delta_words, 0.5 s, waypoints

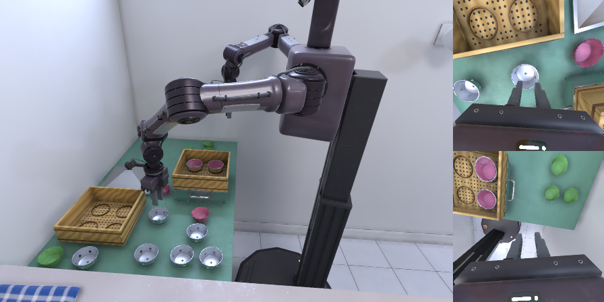R 24 428 1178, -1 100 0, -20 0 98, 25. L -241 621 748, 1 100 0, 32 0 95, 25. Base. Camera 715, 2 47 88, 100 -3 0

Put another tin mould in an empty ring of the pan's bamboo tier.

R right 0 L left 2 down 22 near 10 tipaway 0 B500500500
